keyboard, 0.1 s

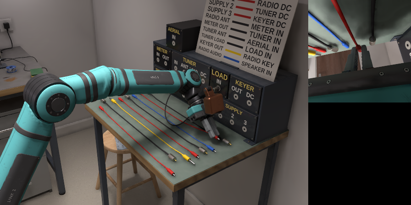R 218 648 1032, 41 68 -61, 83 0 56, 11. Camera 688, 0 45 89, 100 1 0

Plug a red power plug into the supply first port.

> r25 w1 q1 x11
